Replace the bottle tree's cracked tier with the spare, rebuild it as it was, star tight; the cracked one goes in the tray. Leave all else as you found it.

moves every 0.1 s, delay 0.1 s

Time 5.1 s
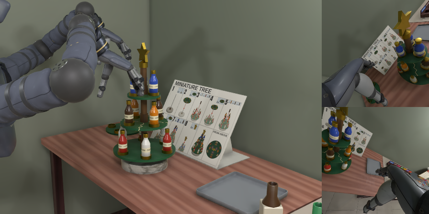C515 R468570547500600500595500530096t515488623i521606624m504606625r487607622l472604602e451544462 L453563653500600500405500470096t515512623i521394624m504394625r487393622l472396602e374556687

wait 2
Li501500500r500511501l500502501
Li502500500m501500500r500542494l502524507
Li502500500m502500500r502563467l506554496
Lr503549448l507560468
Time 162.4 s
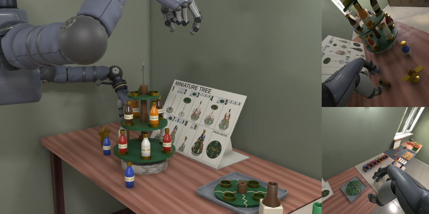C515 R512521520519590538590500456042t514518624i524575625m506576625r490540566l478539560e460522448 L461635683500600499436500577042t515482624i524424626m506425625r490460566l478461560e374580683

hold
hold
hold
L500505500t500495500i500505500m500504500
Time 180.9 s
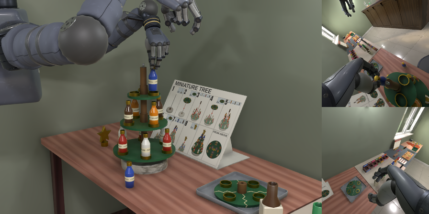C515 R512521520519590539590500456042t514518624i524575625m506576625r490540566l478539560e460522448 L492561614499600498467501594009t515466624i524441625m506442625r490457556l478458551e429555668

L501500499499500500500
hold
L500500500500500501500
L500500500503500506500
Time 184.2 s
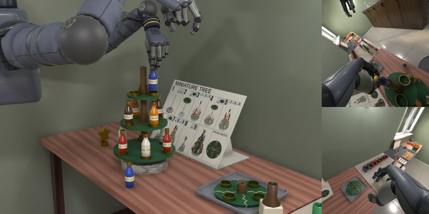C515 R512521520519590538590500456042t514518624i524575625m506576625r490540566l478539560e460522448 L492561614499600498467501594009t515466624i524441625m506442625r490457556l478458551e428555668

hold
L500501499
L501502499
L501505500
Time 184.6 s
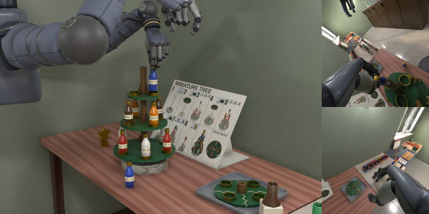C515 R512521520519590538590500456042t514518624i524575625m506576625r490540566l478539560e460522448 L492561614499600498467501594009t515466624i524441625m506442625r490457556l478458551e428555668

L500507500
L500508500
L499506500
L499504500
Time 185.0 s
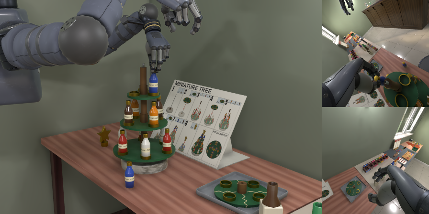C515 R512521520519590538590500456042t514518624i524575625m506576625r490540566l478539560e460522448 L493564614499600498467501594009t515466624i524441625m506442625r490457556l478458551e428557667

L500503500t502488497i499507498m500506498
hold
hold
hold
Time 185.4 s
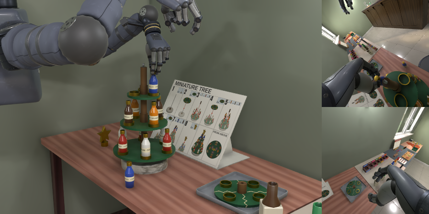C515 R512521520519590538590500456042t514518624i524575625m506576625r490540566l478539560e460522448 L493566614499600498467501594009t515466624i524441625m506442625r490457556l478458551e427558668

Lt501491497i499505498m500504498
L499499500t500497499i500502499m500502499
L499498500t500501500i500499500m500499500
L500496500t500502500i500498500m500498500
L500490500t500503500i500497500m500497500
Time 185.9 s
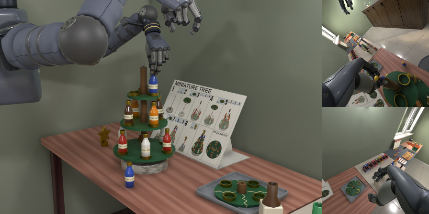C515 R512521520519590538590500456042t514518624i524575625m506576626r490540566l478539560e460522448 L492565614499600498467501594011t515467625i525440625m507441625r490457556l478458551e427558668

L502484502t500504500i500496500m500496500
L513489510500499500500t500508500i500491500m500491500r500502504l501502502
L523501521500498500500m500492500r500501503l500501503
L523521532500496500500i499495500r500502506l500502505
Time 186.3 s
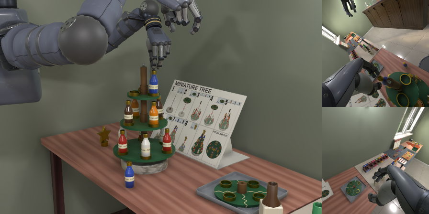C515 R512521520519590539590500456042t514518624i524575625m506576625r490540566l478539560e460522448 L495560616499600498466502594022t515472625i524435625m507435625r490457557l478459552e429554667

L515538539501494500500m500498500r500500504l500501504
L504549542501493500500r500500504l500500502e478519516
L495552542500493499500r500500502l501500502e471522519
L487552540500492499500r500500502
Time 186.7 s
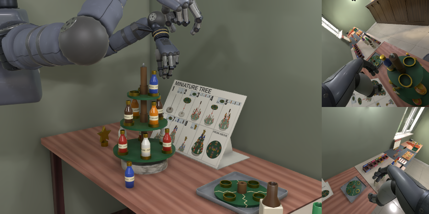C515 R513521520519590539590500456042t514518624i524575625m506576625r490540566l478539560e460522448 L502574631498600499459501591031t515476625i524430625m507430625r490459563l478460557e425558670

L483551538501491500500r500500502l500500502
L480551537501492500500l500500502
L478551536501492499500r500501501
L476552535500492500500r500501501
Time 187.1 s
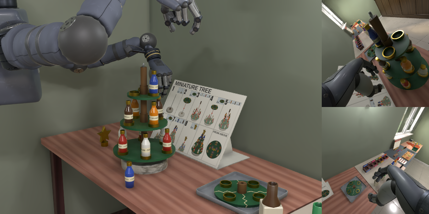C515 R512521520519590539590500456042t514518624i524575625m506576626r490540566l478539560e460522448 L495597648499600499448501586032t515477625i523430625m507430625r490459565l478460559e410568677

L475551534500493500500
L475550532501494500500
L478546530501495500500
L485535524500496500500
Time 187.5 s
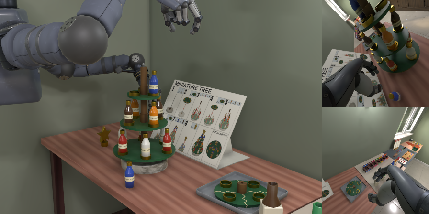C515 R512521520519590539590500456042t514518624i524575625m506576625r490540566l478539560e460522448 L485619662500600499439500580032t515477625i523430625m507430625r490460566l478461560e395576681

L491522517
L497510509
L499503503501500500500
hold
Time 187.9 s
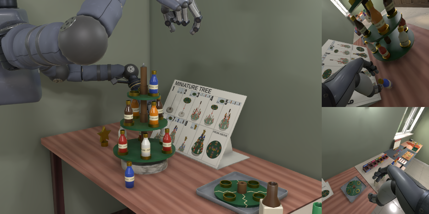C515 R512521520519590538590500456042t514518624i524575625m506576625r490540566l478539560e460522448 L480630670500600499437501577032t515477625i523430625m507430625r490460566l478461560e390578681

hold
L500504500t500495500i500503500m500504500
L501510500i500504500m500505500
L501513500t500495500i500504500m500505500
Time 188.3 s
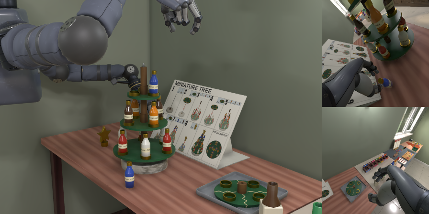C515 R512521520519590539590500456042t514518624i524575625m506576625r490540566l478539560e460522448 L480630670500600500437500577031t515476625i523430625m507430625r490460566l478461560e390578681

L501513500t500495500i500504500m500505500
L500510500t500496500i500504500m500505500
Lt500496500i500504500m500505500
L499502500t500495500i500504500m500505500
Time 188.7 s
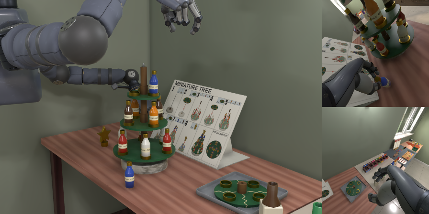C515 R512521520519590538590500456042t514518624i524575625m506576625r490540566l478539560e460522448 L481636670500600500437500577017t515469625i523436625m507438625r490460566l478461560e391580679

L500501500t500497500i500504500m500505500
Lt499500500i500505500m499500500
Li500505500m500499499
Lt500496499i500501500m500502499
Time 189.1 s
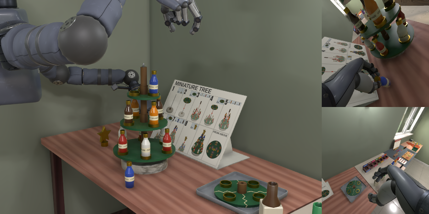C515 R512521520519590539590500456042t514518624i524575625m506576625r490540566l478539560e460522448 L480636670500600500437500577012t516468625i524440625m507441626r490460566l478461560e391580679

Lt501490497i500501499m500505499r500500499l501500499
L500498500r500500497l501500497
L500490500t501490497i499503498
L499479499500499500500t501490497i499505498m500506497r500500497l500500497
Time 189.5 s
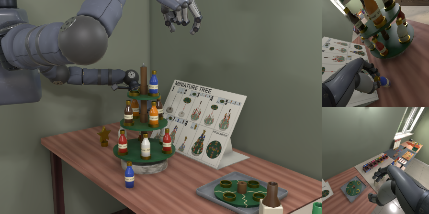C515 R512521520519590538590500456042t514518624i524575625m506576625r490540566l478539560e460522448 L480636670500600500437500577010t515466624i524441625m506441626r490460565l479461558e391580679

L498461493500497499500r500500497e491487513
L497446485500494499500t501489497m499507497r500500497l501500498
L495439480500491500500t501488496i499505498m499507497r500500497l501499498
L494438477500489501500t501486496i498506498m499508497l500499498
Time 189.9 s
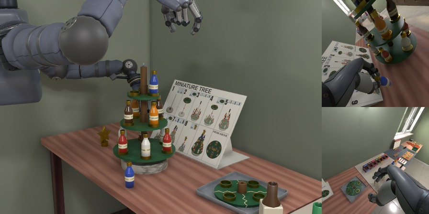C515 R512521520519590538590500456042t514518624i524575625m506576626r490540566l478539560e460522448 L480621667501600500433500574010t516466624i524441625m506441625r490460561l479460555e387575684

L495437476499488500500r500499497l500500498
L496437475499487500500l500500498
L497438474499486501500l500499498
L499438472499486501500
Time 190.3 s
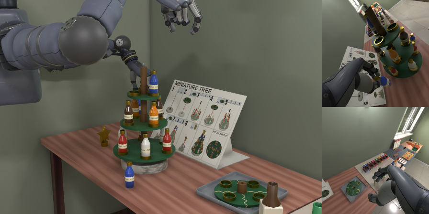C515 R512521520519590539590500456042t514518624i524575625m506576625r490540566l478539560e460522448 L478597659501600500423500563009t516466624i523441625m506442626r490459558l479460553e386568688

L502440469500486500500t500487496m500508496r499499499
L505444466500487500500
L510454460499489501500
L514466457499491501500r500498499
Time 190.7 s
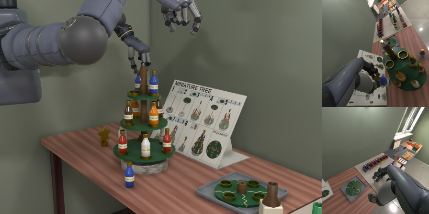C515 R512521520519590538590500456042t514518624i524575625m506576625r490540566l478539560e460522448 L478568644500600500410500544009t516466625i523441625m506442625r490458557l478459551e397561688

L512484464500494500500
L507498475500497500500
L502503488
hold
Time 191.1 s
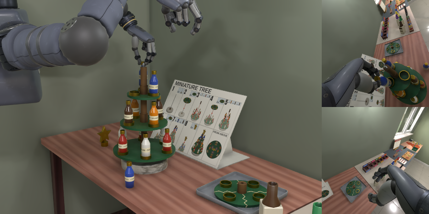C515 R513521519519590539590500456042t514518624i524575625m506576625r490540566l478539560e460522448 L483560629500600500406500535009t516466625i523441625m506442625r490457556l478459551e411557682

hold
L500500500
hold
hold
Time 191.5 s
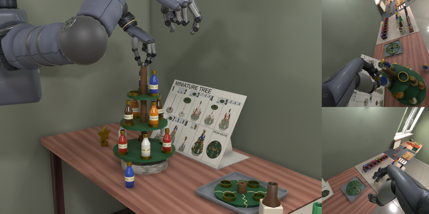C515 R512521520519590538590500456042t514518624i524575625m506576625r490540566l478539560e460522448 L483560628500600500406500535009t516466625i523441625m506442625r490457556l478459551e412557682

hold
L500500500
hold
hold
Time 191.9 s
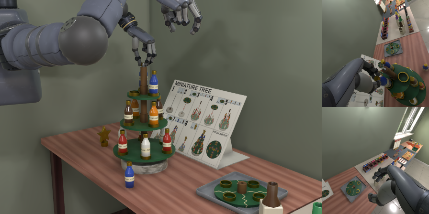C515 R512521520519590539590500456042t514518624i524575625m506576625r490540566l478539560e460522448 L483560628500600500406500535009t516466625i523441625m506442625r490457556l478459551e412557681

hold
L500501500t499487496m500508496
L500503501
L500505502
L500507501
L500507500
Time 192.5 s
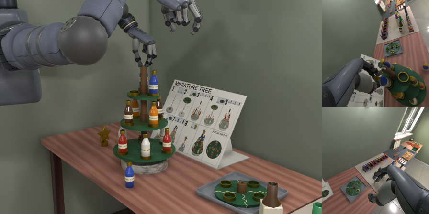C515 R512521520519590539590500456042t514518624i524575625m506576626r490540566l478539560e460522448 L483562628500600499406500535009t515466625i523441625m506442625r490457556l478459551e411558682

L500506500
L499505500
L499503500
hold
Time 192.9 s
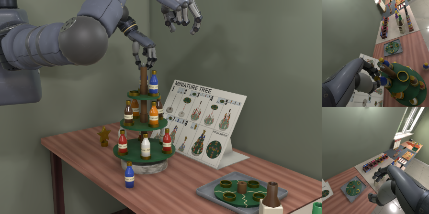C515 R512521520519590539590500456042t514518624i524575625m506576626r490540566l478539560e460522448 L483565628500600500407500535009t515466625i523441625m506442625r490457556l478459551e410560682

hold
hold
hold
L500500501
hold
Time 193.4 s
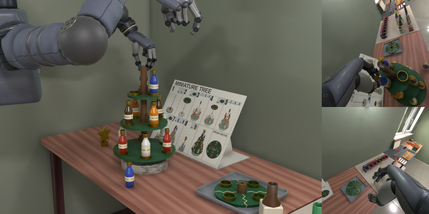C515 R512521520519590539590500456042t514518624i524575625m506576625r490540566l478539560e460522448 L483565629500600500407500535009t515466625i523441625m506442625r490457556l478459551e410560682

hold
hold
L499499500t499493498i500503499m500505498
L499498500t501500500i500501500m500501500
L500498500t500501500i500498500m500499500
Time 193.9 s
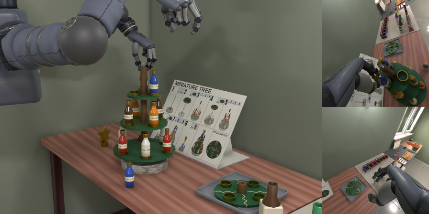C515 R512521520519590538590500456042t514518624i524575625m506576625r490540566l478539560e460522448 L483565629500600500406500535010t515467625i524441625m506442625r490457556l478459551e410560682

L500497500t500502500i500497500m500497500
L500490500t500503500i500496500m500496500
L500482498t500507499i500492500m500492499r500501502l500501502
L501476487t500508499i500492500m500491499r500500504l500501504
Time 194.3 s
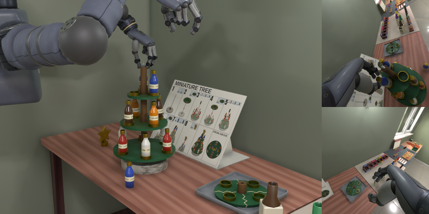C515 R512521520519590538590500456042t514518624i524575625m506576625r490540566l478539560e460522448 L483562629500600499406500535017t515470625i524437625m506438626r490457556l478459551e411559682

L502476474m500493500r500501504l500501503
L499491460r500503504l501501505
L494511451r500503504
L491528449r500501505l501501504
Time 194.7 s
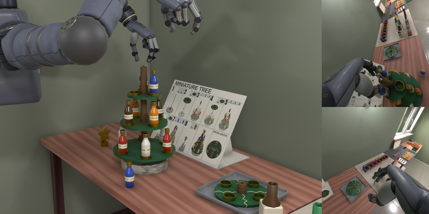C515 R512521520519590538590500456042t514518624i524575625m506576625r490540566l478539560e460522448 L483556616500600500406500535032t515477624i524430625m506430625r490460561l479461557e419554677

L491538453l500500502
L491545458500500499500r500500502l500500501
L492550462r500500501
L493553467
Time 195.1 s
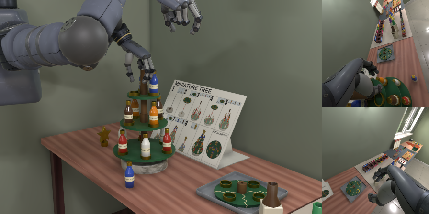C515 R512521520519590538590500456042t514518624i524575625m506576625r490540566l478539560e460522448 L479573596500600500406500535032t515477624i524430625m506430625r490460566l479461559e424563668

L494555470
L494557473e490528487
L495558477
L495559479
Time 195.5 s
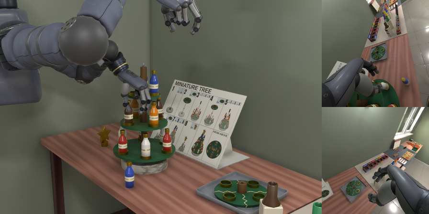C515 R512521520519590538590500456042t514518624i524575625m506576625r490540566l478539560e460522448 L477594585500600500406500535032t515477624i524430625m506430625r490460566l479461559e422576662

L494559480
L493556481
L492550481
L492536483e492515487
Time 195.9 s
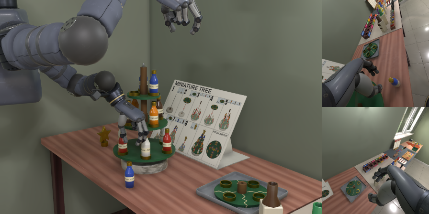C515 R512521520519590538590500456042t514518624i524575625m506576625r490540566l478539560e460522448 L474619576500600500406500535032t515477624i524430625m506430625r490460566l479461559e415588655

L493520486e497508490
L496508492
hold
hold
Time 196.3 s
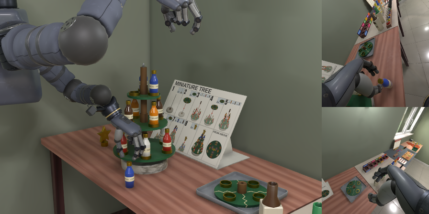C515 R512521520519590539590500456042t514518624i524575625m506576625r490540566l478539560e460522448 L472630570500600500406500535032t515477624i524430625m506430625r490460566l479461559e413592651

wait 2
L501504502t500497500i500503500m500504500
L502510503t500496500i500504500m500505500
L502514503i500504500m500505500
L501514501t500497500i500504500m500505500
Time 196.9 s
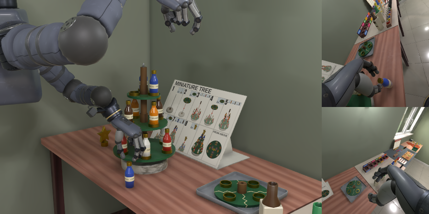C515 R512521520519590539590500456042t514518624i524575625m506576625r490540566l478539560e460522448 L472631571500600500406500535029t515476624i524432625m506432625r490460566l479461559e412593651

L500510500t500497500i500504500m500505500
L499505500i500504500m500505500
L499502500t500497500i500504500m500505500
Lt499497500i500504500m500505500
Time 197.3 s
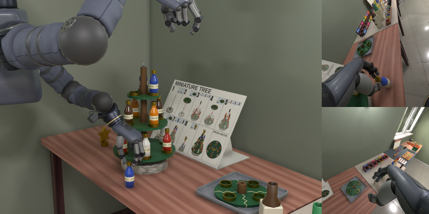C515 R512521520519590538590500456042t514518624i524575625m506576625r490540566l478539560e460522448 L472636571500600500406500535019t515472624i524437625m506438625r490460566l479461559e410594651

L500500500t499497500i500504500m500505500
Lt500496500i500504500m500505500
Lt500501500i500501500m500501499
Lt501495499i499501499m500502498
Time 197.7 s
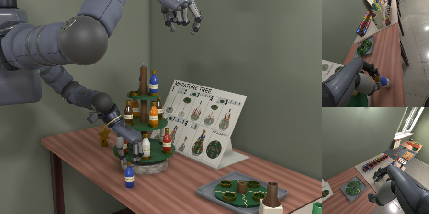C515 R512521520519590539590500456042t514518624i524575625m506576625r490540566l478539560e460522448 L472636571500600500406501535011t515470624i524442626m506445626r490460566l479461559e410594651

L500498500t501490497i499503498m500504497r500500497l500500498
L500490500t501486496i499505498m500505497l501500497
L500478501t501488497m500505498r500500497
L501461505500502500500i499506498r500500497l501499497
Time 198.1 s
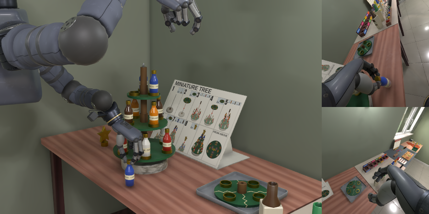C515 R512521520519590538590500456042t514518624i524575625m506576625r490540566l478539560e460522448 L472635571500600500406500535010t515468624i524442625m506445625r490460564l479461558e411594651

L502445510500504500500m499506498r500500497e518477513
L501436514500506500500i499507498r500500497l500500498e520471518
L500434517500507501500r500499497l500500498e519468518
L499434520500508501500e516467519
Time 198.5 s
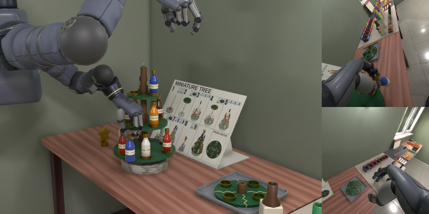C515 R512521520519590539590500456042t514518624i524575625m506576625r490540566l478539560e460522448 L473610576501600500409501541009t515467624i524442625m506446625r490460560l479460554e417585656

L498435522500509500500m500504498r500499498l500499498e513465520
L497437526500509500500
L497438529500509500500
L497440533500509501500t500489496r499499499l500499499
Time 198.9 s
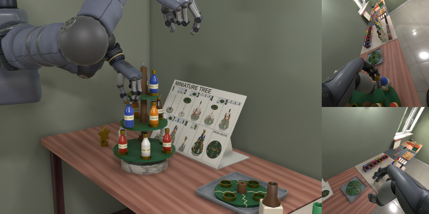C515 R512521520519590539590500456042t514518624i524575625m506576625r490540566l478539560e460522448 L472582586501600500415501553008t515467624i524442625m505446625r490459557l478459552e422571665

L498445539500509501500
L504456545500507500500
L510469548500506500500r500499499
L510486540500504501500
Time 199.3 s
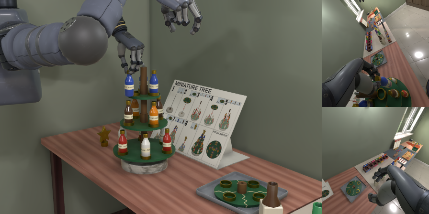C515 R512521520519590539590500456042t514518624i524575625m506576626r490540566l478539560e460522448 L472561603501600500422501562008t515467624i524442625m505446625r490458557l478458551e420558675

L508500527500502501500
L504505512
hold
L500500499
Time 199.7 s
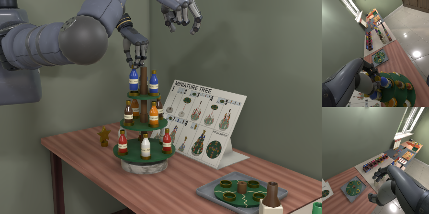C515 R512521520519590538590500456042t514518624i524575625m506576626r490540566l478539560e460522448 L475560613500600499424500565008t515467624i524442625m505446625r490458556l478458551e415556680

hold
L500500500500500499500
L499502501498500498500
L499504502497500496500
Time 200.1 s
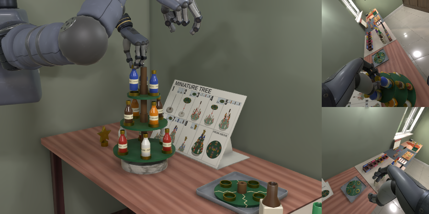C515 R512521520519590539590500456042t514518624i524575625m506576625r490540566l478539560e460522448 L475560613501600499424501565008t515467624i524442625m505446625r490458556l478458551e415556680

hold
L499501501499500499500
L500503500
L500506499
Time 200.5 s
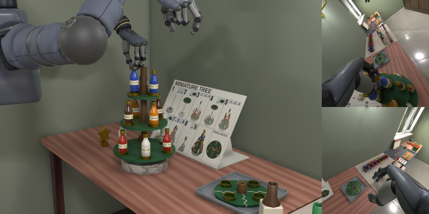C515 R512521520519590538590500456042t514518624i524575625m506576625r490540566l478539560e460522448 L475562613504600496424505565008t515467624i524442625m505446625r490458556l478458551e412559681

L500507500
L500507500
L500505500
L500503500
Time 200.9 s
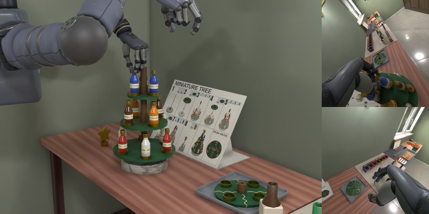C515 R512521520519590538590500456042t514518624i524575625m506576625r490540566l478539560e460522448 L475565613504600496424505565008t515467624i524442625m505446625r490458556l478458551e411560681

hold
Lt501490497i498508497m501503498r500499500
hold
hold
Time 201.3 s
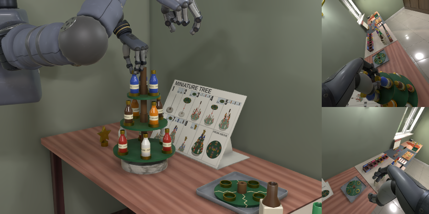C515 R512521520519590539590500456042t514518624i524575625m506576625r490540566l478539560e460522448 L475565613504600496424505565008t515467624i524442625m506445625r490457556l478458551e411561681

Lt500495499i499504499m500502500
L499499500t500499500i501500500m499500500r500501500
L499498500t500501500i500498500m499499500
L500497500t500502500i500497500m500497500
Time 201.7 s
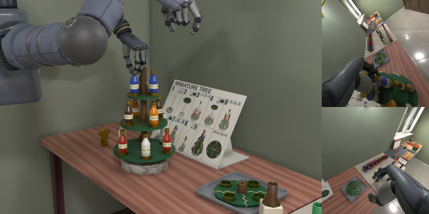C515 R512521520519590538590500456042t514518624i524575625m506576625r490540566l478539560e460522448 L475565613504600496424505565010t515468624i525441625m506445625r490457556l478458551e411561681

L500490500t500504500i500496500m500496500
L499482502500499500500t500508500i500492500m500488500r500501502l500501501
L492475513500491500500t500509500i500490500m500486500r500503503l500500503
L486472526500481500500t500506500i499492500r500501506l500501503
